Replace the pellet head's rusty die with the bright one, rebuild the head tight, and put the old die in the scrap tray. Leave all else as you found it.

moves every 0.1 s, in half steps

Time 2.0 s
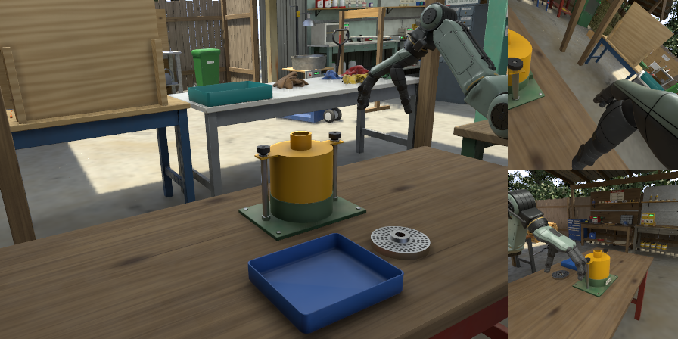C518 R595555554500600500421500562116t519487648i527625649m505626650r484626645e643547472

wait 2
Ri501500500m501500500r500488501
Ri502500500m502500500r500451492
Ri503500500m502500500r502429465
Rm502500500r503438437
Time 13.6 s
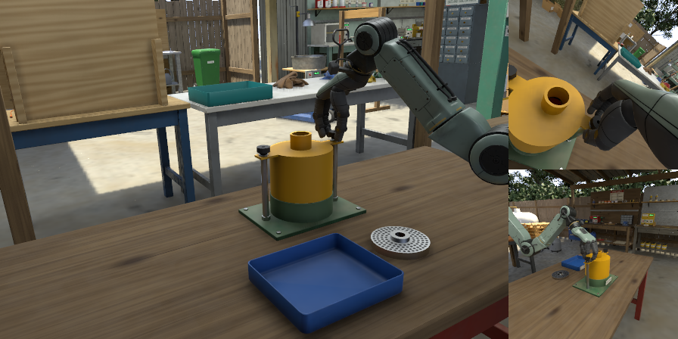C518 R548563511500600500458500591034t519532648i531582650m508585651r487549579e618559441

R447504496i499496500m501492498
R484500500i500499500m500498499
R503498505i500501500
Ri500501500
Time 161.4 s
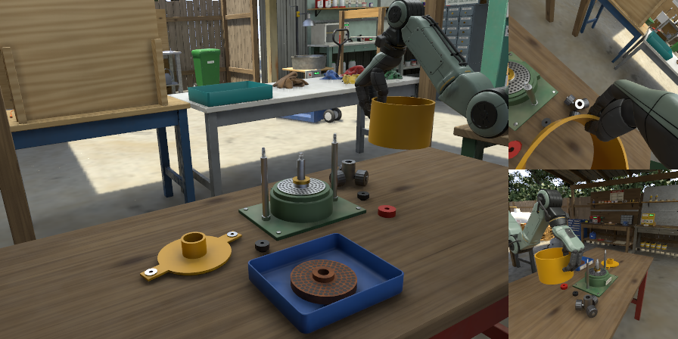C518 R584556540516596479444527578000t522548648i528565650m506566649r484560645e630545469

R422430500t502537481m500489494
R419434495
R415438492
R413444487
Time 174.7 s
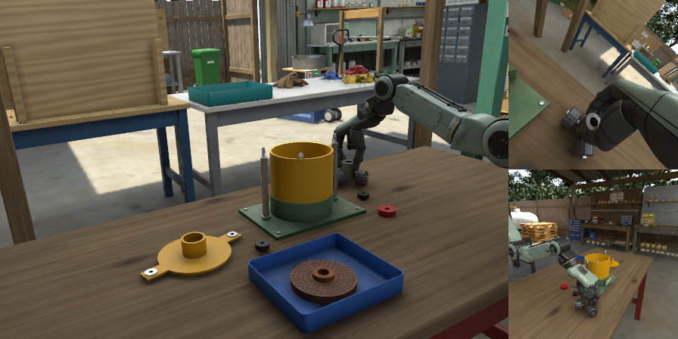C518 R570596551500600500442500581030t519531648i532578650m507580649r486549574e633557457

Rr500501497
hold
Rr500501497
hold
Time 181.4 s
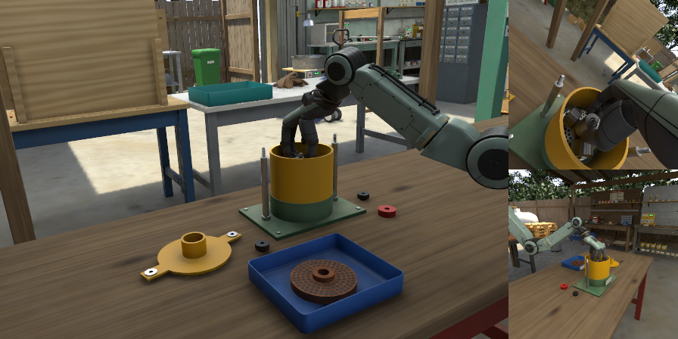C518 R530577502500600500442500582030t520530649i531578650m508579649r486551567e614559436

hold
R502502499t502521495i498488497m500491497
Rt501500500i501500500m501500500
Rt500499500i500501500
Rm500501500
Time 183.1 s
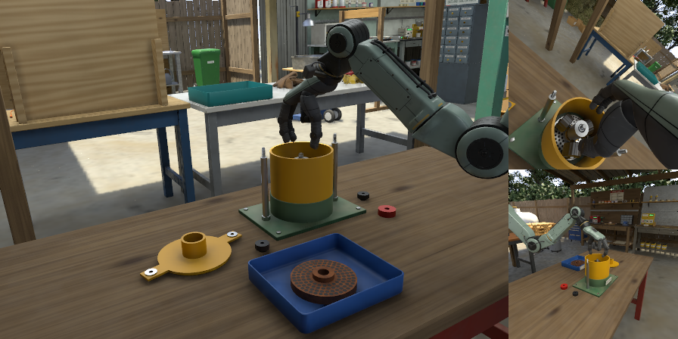C518 R531562501500600500442500582070t520512648i531600650m508601650r486548579e610555439

R543478462499496498500
R560478452499494498500
R576486448500492500500
R586496449499490498500
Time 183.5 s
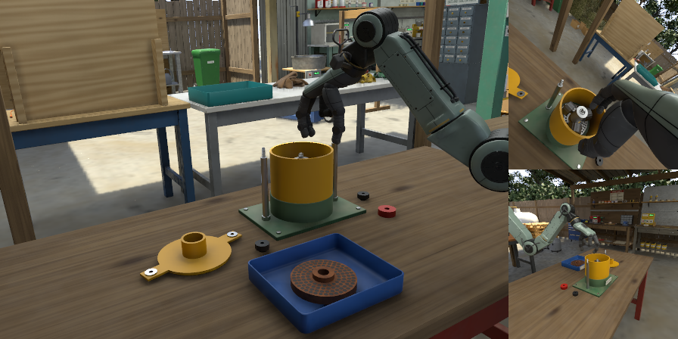C518 R544558491499600501439499579070t520512648i531600650m508601650r486549580e617561435

R590514456499488498500
R593530469499488498500
R591548483496490497500
R583564497496490497500
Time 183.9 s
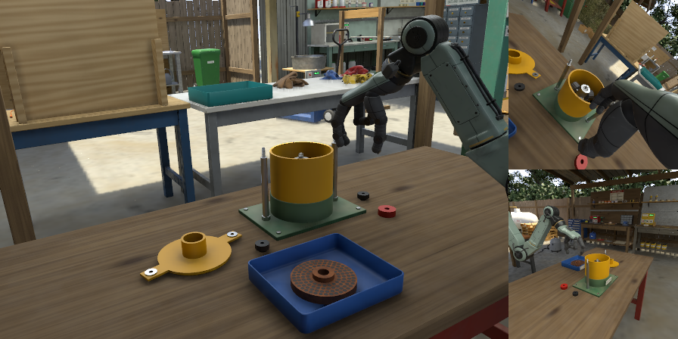C518 R561562484499600501433499574070t520512648i531600650m508601650r486549580e632570428

R572576510499488498500
R562582520500488500500
R551586529500490500500
R541586532499492498500
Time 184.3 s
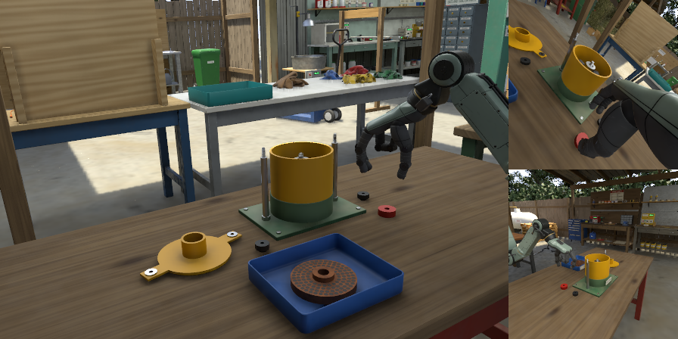C518 R577579487500600500426500568070t520512648i531600650m508601650r486549580e648577420

R528576530499494498500
R519562526500496500500
R512544516
R504526507503498501500
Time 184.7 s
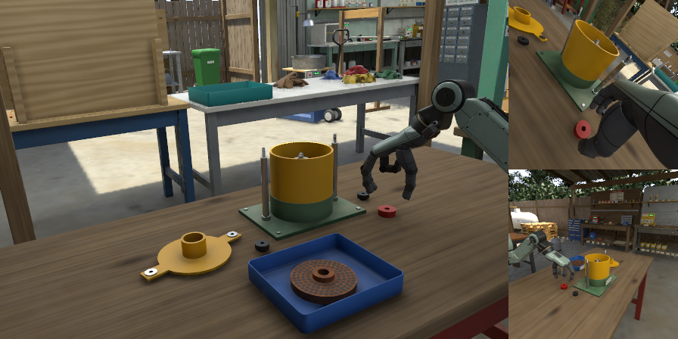C518 R582595493500600499424501564070t520512648i531600650m508601650r486549580e654578417

R501512502
R500504500500500500500
R500500500
hold
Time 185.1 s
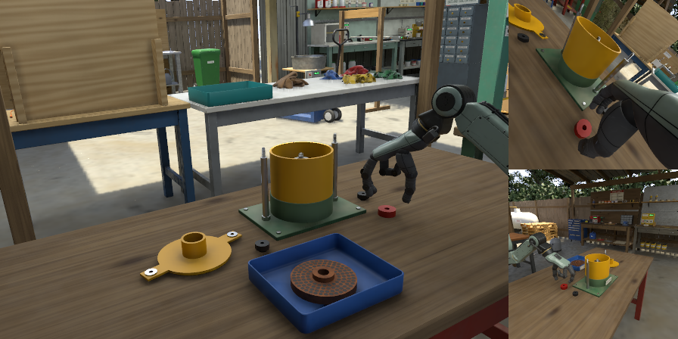C518 R583597494500600500423500564070t520512648i531600650m508601650r486549580e654578416

hold
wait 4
R498502501
hold
R498500501
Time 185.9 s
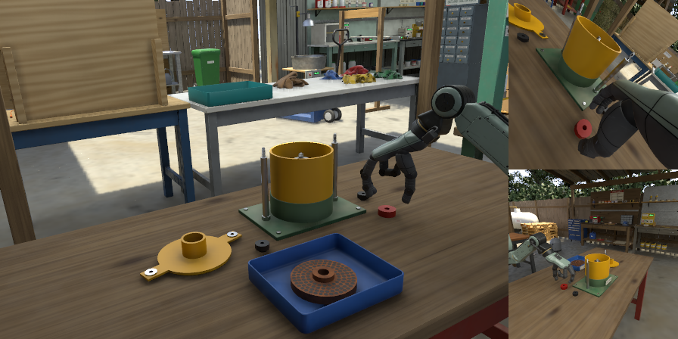C518 R582598494500600500423500564070t520512648i531600650m508601650r486549580e654578416

hold
hold
R500504500t500503500i500498500m500498500
R501512502t500506500i500495500m500495500
R499522503i500495500
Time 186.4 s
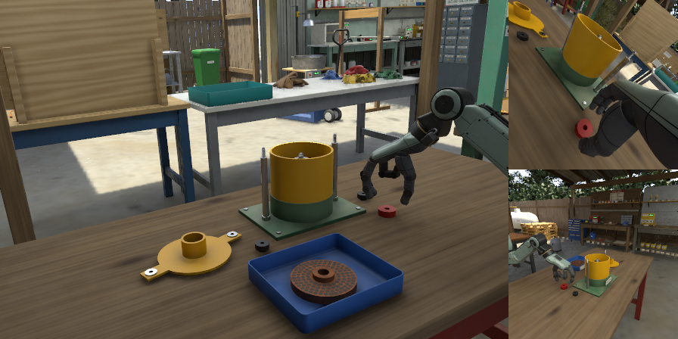C518 R582599494500600500423500564066t520514648i531598650m508599650r486549580e654578416

R498528505t500505500i500495500m500495500
R499532503t500504500i500495500m500495500
R500530500t500504500i500495500m500495500
R500522500i500495500m500495500
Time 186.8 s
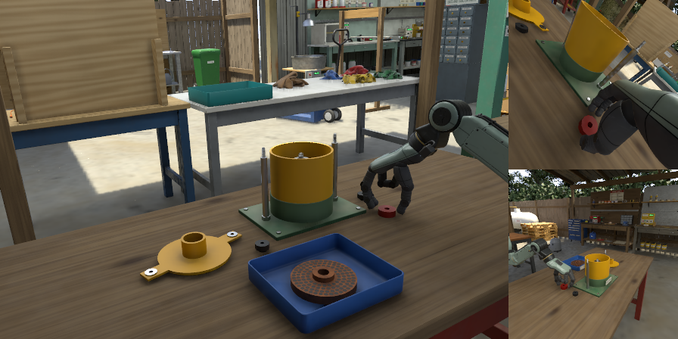C518 R582606495500600500423500564052t520520648i531591650m508592650r486549580e656579414

R500514500t500503500i500495500m500495500
Rt500503500i500495500m500495500
Rt500504500i500496500m500495500
R500500500i500496500m500495500
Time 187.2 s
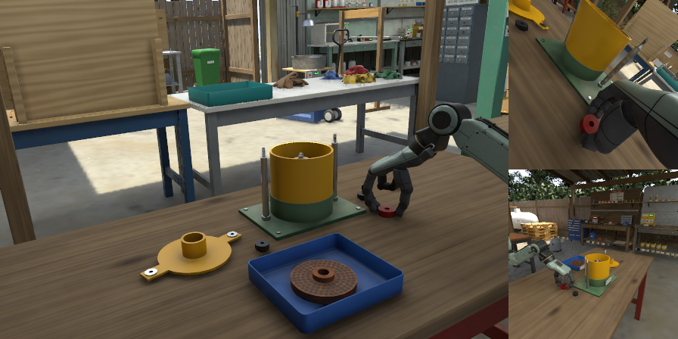C518 R582607495500600500423500564043t520524648i531585650m508586650r486549580e656579414

Rt499504500i500496500m500495500
Rt499504500i500496500m500495500
Rt500499500i500496500m500499500
Ri500495500
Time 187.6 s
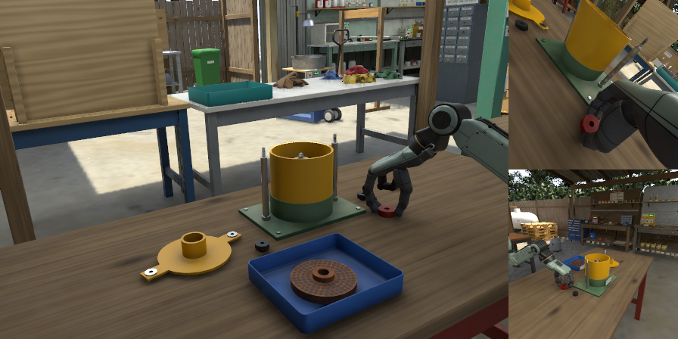C518 R582607495500600500423500564039t519524649i531581650m508583650r486549580e656579414

R500496500t500504500i500499500m500498499
R500490500t501510499i499499500m500496499r500500498
R500480500r500500496
R500470500t500507499
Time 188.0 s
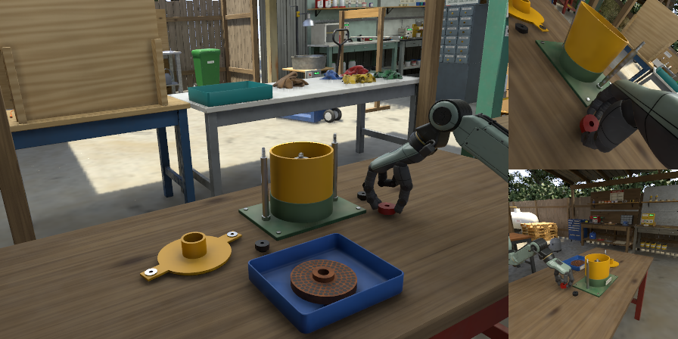C518 R582604495500600500423500564037t520526649i530582650m508583650r486549577e656579414

R497454499500498500500i500497499r500500496
R494438501t500508499m500495499r500500497
R486422503500496500500t500509498i500496498m500494498r500500497
R479412503500494500500t500510498r500501497
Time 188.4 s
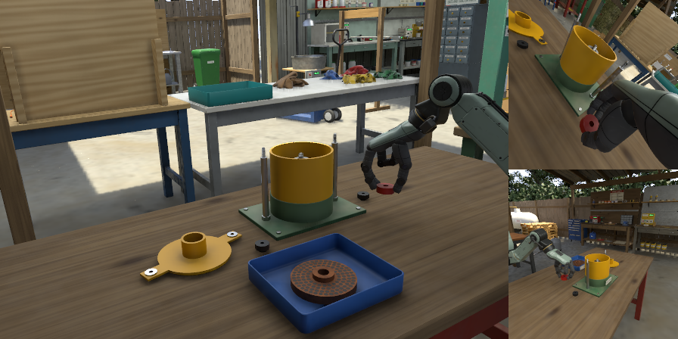C518 R580589495500600500422500562037t520526649i531581650m508582650r486549573e651577419

R472408504499494498500t500512498i499496499m500494498r500501497
R464408506499494498500r500501497
R451414507500492500500r500501497
R440422508500492500500t500511498r500501497
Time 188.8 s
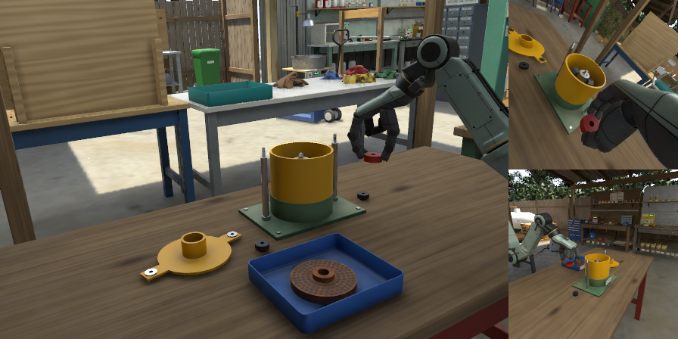C518 R571570496500600501418500558037t520526649i530581650m508582650r486550569e640572432

R430434510498494501500
R421444510498494501500
R413462512500492500500
R407478513500492500500
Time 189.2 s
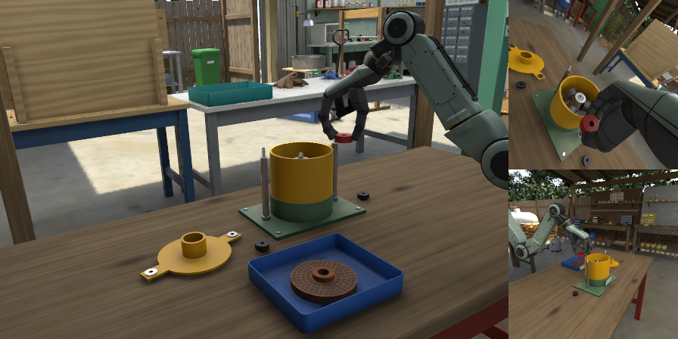C518 R555560498501600500416501554037t520526649i530581650m508582650r486551568e625562442

R407494513501494502500
R410508511501496502500
R424516508501496502500
R442518507
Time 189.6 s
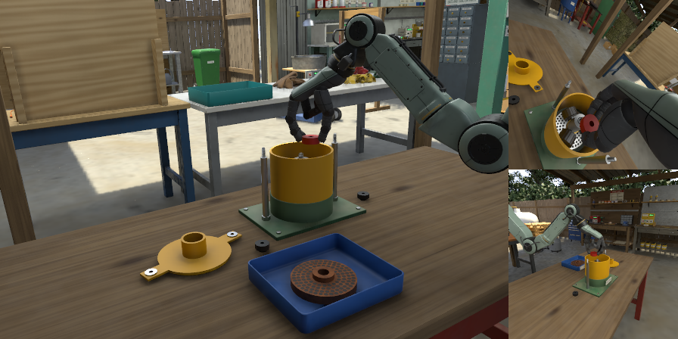C518 R534561501501600499413502550037t520526649i530581650m508582650r486551568e615555445

R462516505
R480512505
R492506502
R498502501
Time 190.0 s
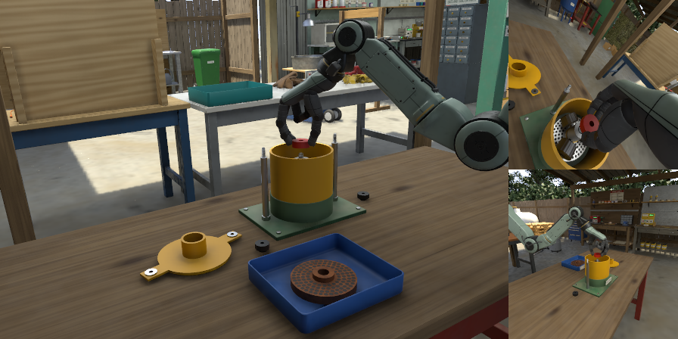C518 R530563502501600500413501550037t520526649i530581650m508582650r486551568e612553445

hold
hold
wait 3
R500502500
R500508500500498500500
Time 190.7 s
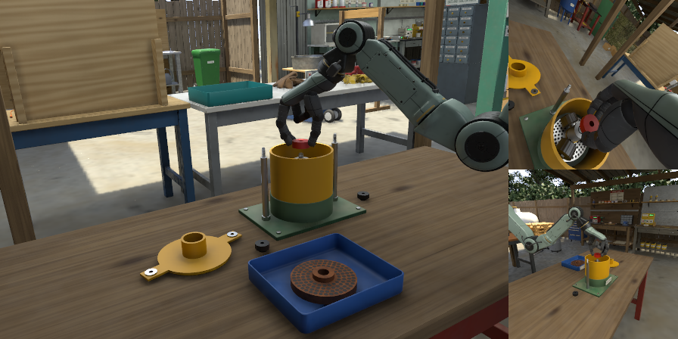C518 R530563502500600500413500550037t520526649i530581650m508582650r486551568e613553445

R500514500
R500518500
R500520500
R500520500
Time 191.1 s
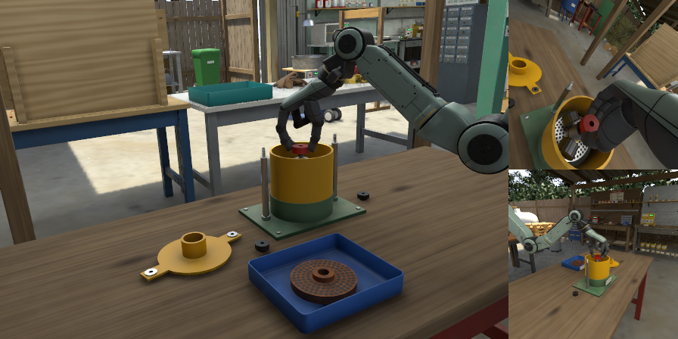C518 R529566502500600500413500549037t520526649i530581650m508582650r486551568e614555444

R500514500
R500508500
R500504500501506502500
R500502500500514500500
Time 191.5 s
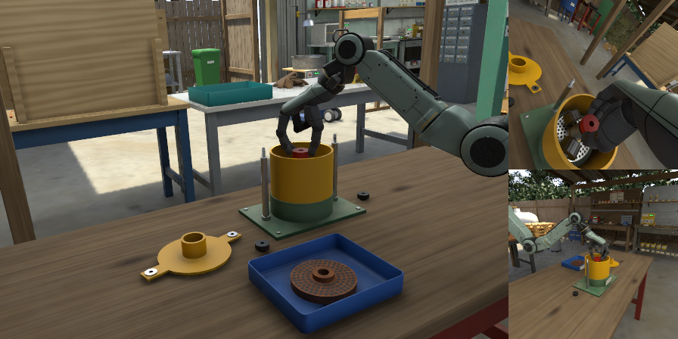C518 R529569502500600500414500551037t519526649i530581650m508582650r486551568e615556443

R501502502500532500500
R501502502500548500500
R501502502500558500500
R501502502502566499500
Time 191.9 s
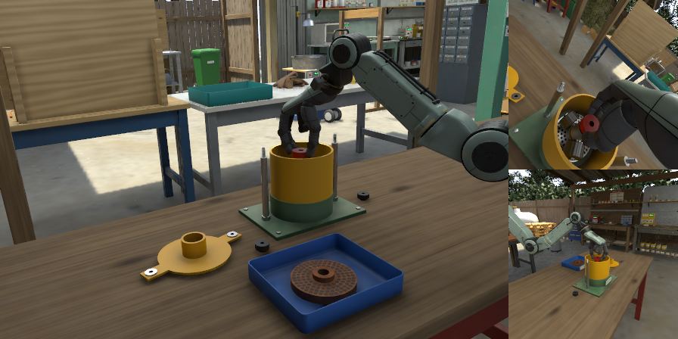C518 R529569502499600500435500576037t519526649i530581650m509582650r486551568e612556439

R500502500501568497500
R500502500499562498500
R500502500500538500500
hold
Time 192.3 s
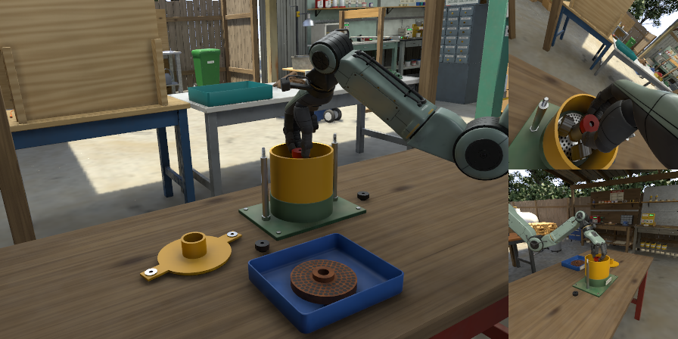C518 R529569502500600500473500596037t519526649i530581650m509582650r486551568e607554436

hold
Rt501508499i500497500m499495499r500501500
R500504500t500503500i500499500m500498500
Rt500499500i500501500m500501500r500499500
R500502500r500499500
Rt500499500i500501500m500501500
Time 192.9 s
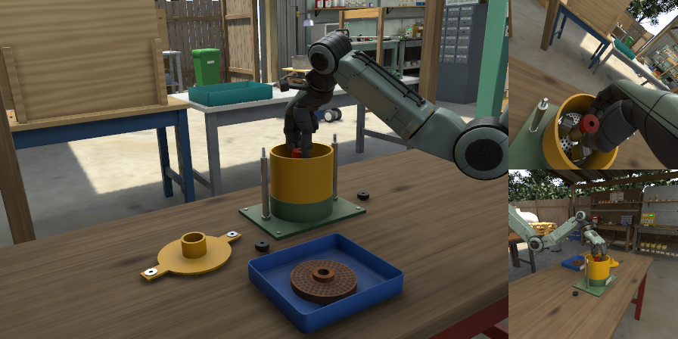C518 R530569502500600500474500597039t519525649i531582650m508584650r486550568e606554436

R495504498t500499500i500501500m500501500
R466504489t500498500i500502500m500502500
R444504478500498500500m500502500
R485502469500492500500t500499500
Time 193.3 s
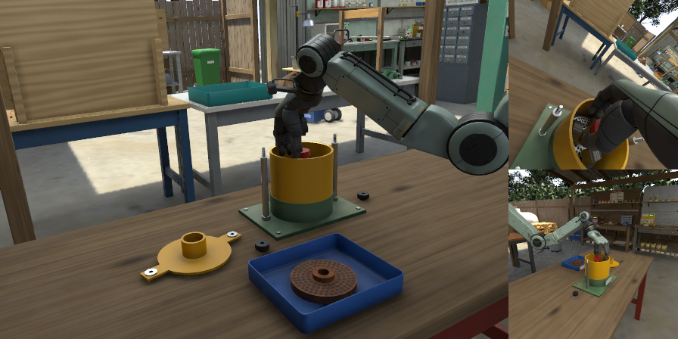C518 R522570499500600500472501596043t519523649i531584650m508586650r486550568e603551435

R546500472500484500500t500501500i500502500m500502500r500499504
R582498507501480502500t500502500i500502500r500499506
R590502541500482500500m498490498r500499506
R550504557499484498500m498485497
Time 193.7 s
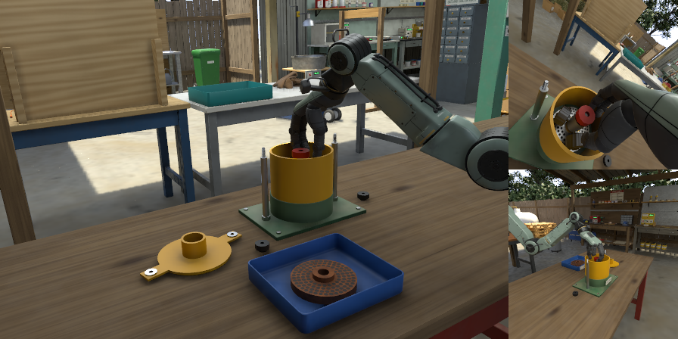C518 R537570503500600501459499591046t519525649i532591650m508588650r486549574e613559435

R495504553499482498500i497490499m499495499
R443500521499482498500i499497500m500500499r500500502
R418502484500482500500i500499500m500505501
R432500449501480502500t505503500i501501500
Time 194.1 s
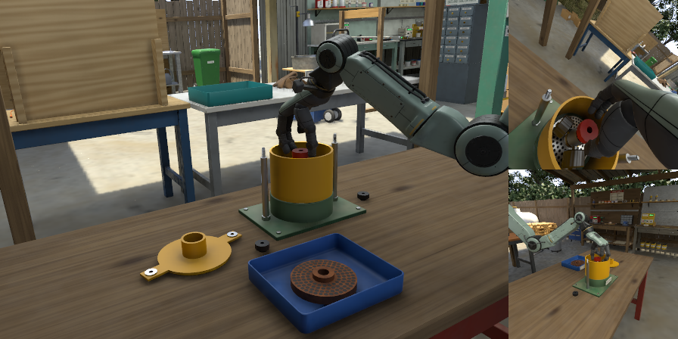C518 R528570506501600500447501585053t507513648i530585650m508585649r486549576e609554440

R464500431501482502500t514514500m500503501
R517502453500482500500t509513499i500501500
R564502487498482501500t502503500m501500500r500499502
R577498535499482503500t499499500m500499500r500499503
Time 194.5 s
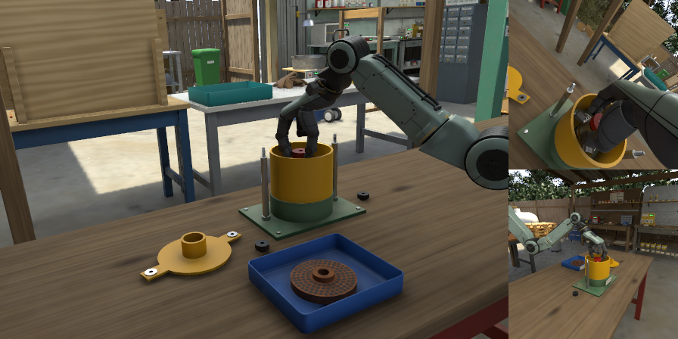C518 R530570497500600501433499574047t522527648i531587650m510599652r486548577e613558435

R569502569499482498500
R526504568499482498500m498486497
R476502548497482499500i498490499m500496499
R440500499500482500500i500497500m500499500
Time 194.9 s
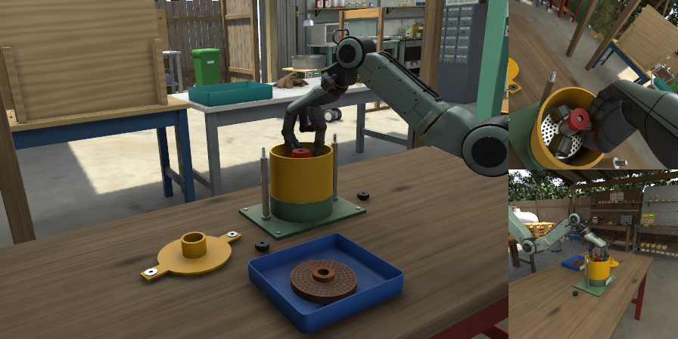C518 R531570509500600500423500564040t520525648i530586650m508582648r486548579e615556444

R431500454502482499500i500499500m500504501
R456502426500482500500i500501500m500506501
R489502424499482503500t512513501i500501500m500502501
R533504461501482502500t508512500m500501500
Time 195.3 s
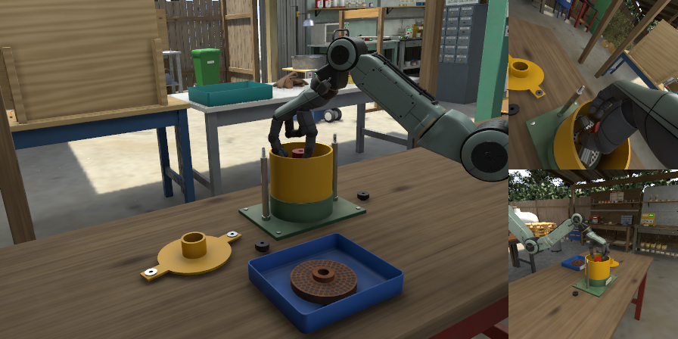C518 R525571495500600500415500552043t520525649i531586650m508588650r486548579e613556440

R565500509500480500500t501503500r500500501
R561498560498480501500
R539502590497482499500t498498500m498491498
R500504573499484498500m498486497
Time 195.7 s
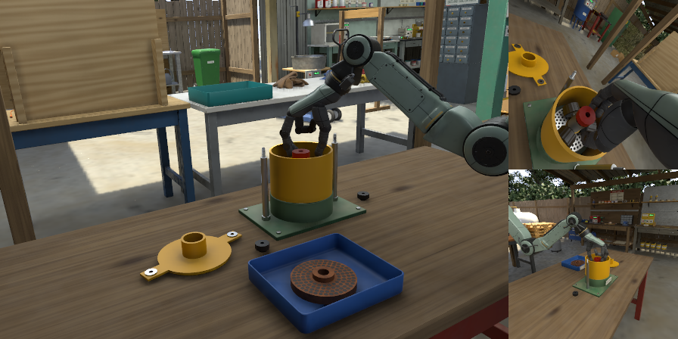C518 R534571507500600500408500538045t520526649i531591650m508588650r486548580e618556446

R463502537499484498500i498491499m500495499
R447498479500482500500m500500501
R450498432501484502500i500499500
R481502417500490500500i500501500m500505501
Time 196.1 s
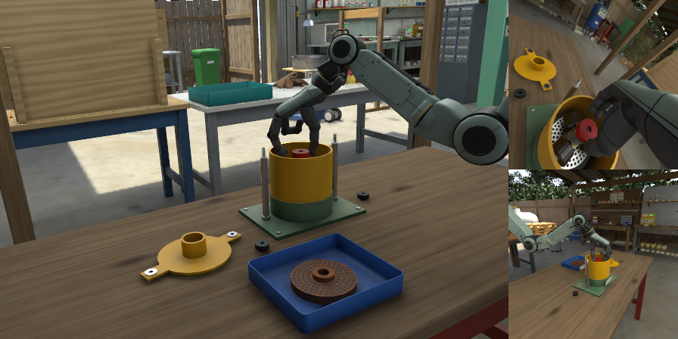C518 R526570501500600500403500526055t510513648i530586650m508586650r486548580e613552448

R514504423t512512500
R541504470t509513500m500501500
R555500524500500500500t502504500
R545500571t499500500
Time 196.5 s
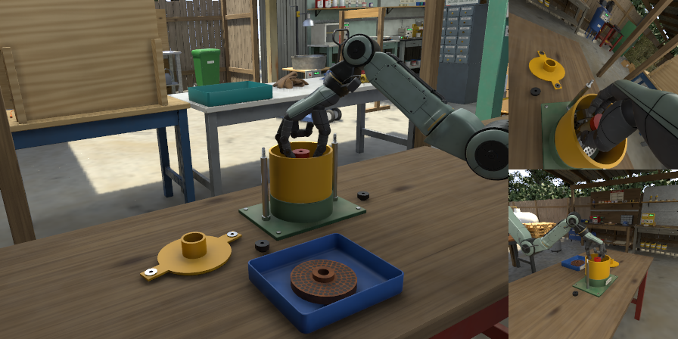C518 R532570497499600501403499524046t521527649i530587650m509598652r486548580e618557444

R523504595t498498500m499492498
R491504574499504498500m499487497
R463502532i498490499m500496499
R450498473i500497500
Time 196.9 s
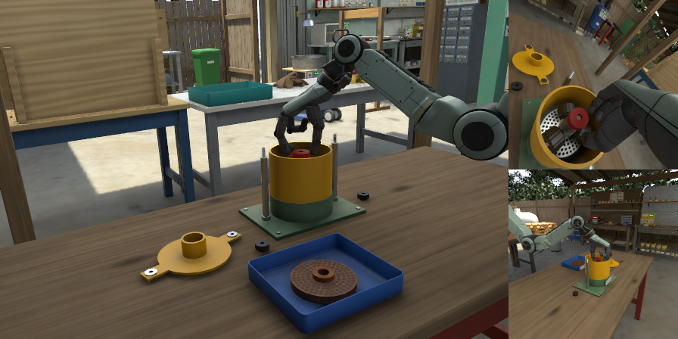C518 R529571509500600499403500525039t520526649i530586650m508580648r486548580e615550452

R453500428i500499500m500506502
R482504416i500501500m500505501
R509504419t512511500i500501500
R512502452t508513499m500501500
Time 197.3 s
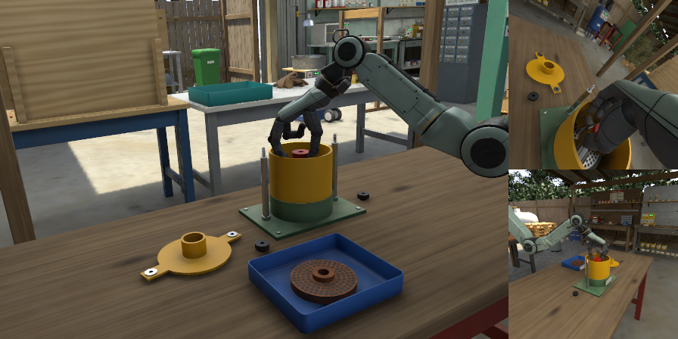C518 R527571493500600501403500525044t520524649i530586650m508587650r486548580e615556443

R506500483t502503500
R503502501t499500500
Ri501501500
R505500504
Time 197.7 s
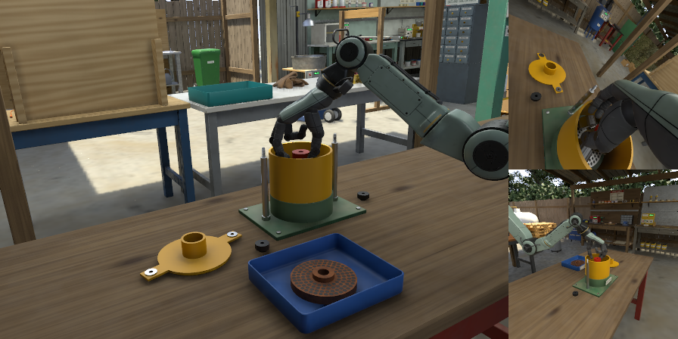C518 R527571493500600500403500525042t520526648i531587650m508587650r486548580e615557442

R529498518t499499500
R550500541
R541500569
R519502590m498490498
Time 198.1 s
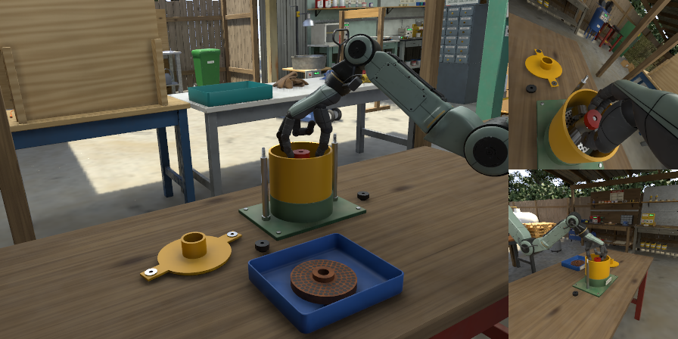C518 R533571503499600500403499524051t520525648i533596650m509594651r486548580e618556446

R488504573m498485497
R461502533i497490499m500495499
R448498472i499497500m500500501
R452500426i500499500m500507502
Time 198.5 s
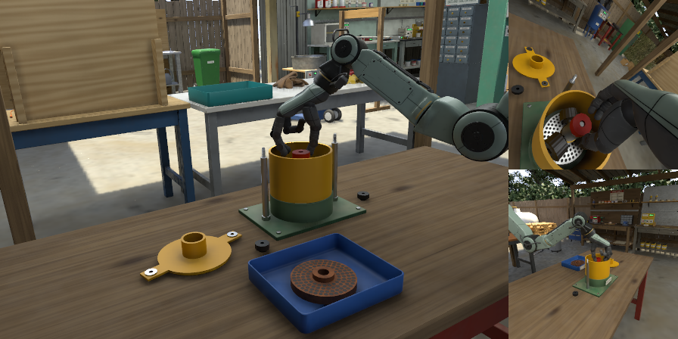C518 R527571506500600500403500526046t512520648i530586650m508584649r486548580e614550451

R482504416m500507502
R511504422t511511500i500501500m500503500
R539502471500500500500t508512500m500501500
R555500524t502503500m500499500
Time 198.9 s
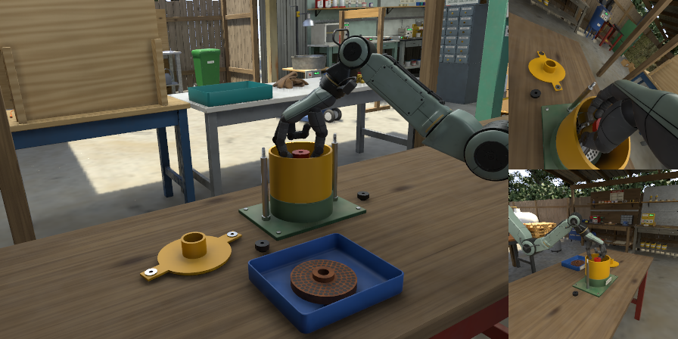C518 R531571495500600501403500525043t521527648i531587650m509590650r486548580e617557443

R544500570m500499500
R521504594t498498500m499491498
R488504573m499486497
R460502531i498490499m500495499
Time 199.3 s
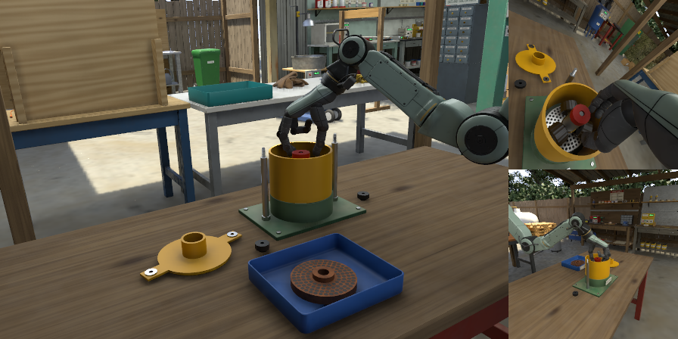C518 R531572510500600499403500525042t520526649i531588650m508585649r486548580e617552451

R449498474i500497500m500499500
R453500428i500499500m500507502
R482504416i500501500m500507502
R511502422t511511501i500501500m500503501
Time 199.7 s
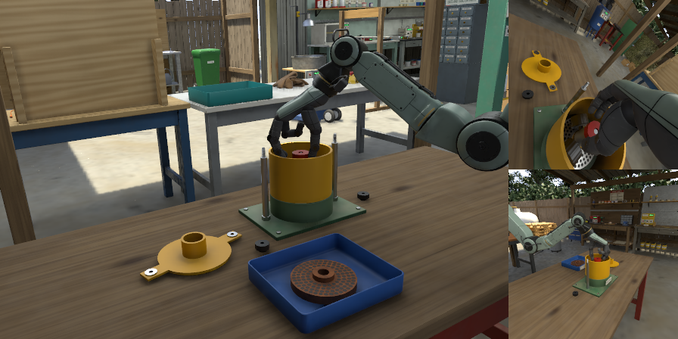C518 R526571497500600500403500525048t517521649i530586650m508588650r486548580e614554446

R538502469t508512500
R555502524t502503500m500499500
R544502570t499500500
R520502592m498491498
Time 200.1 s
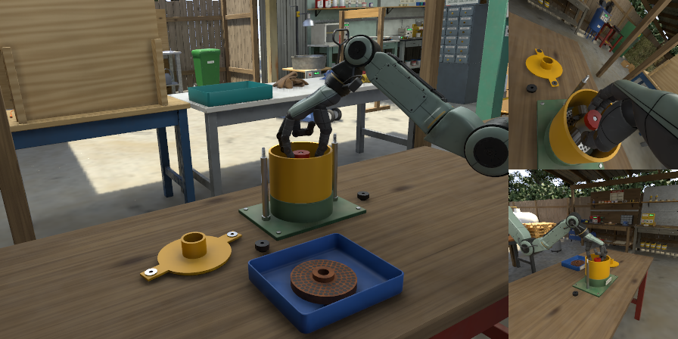C518 R533571503499600500403499524050t520526649i533595651m509594651r486548580e618557446

R489504575t499499500m498486497
R461502533i498490499m499496499
R448498472i500497500
R450500427i500499500m500508502
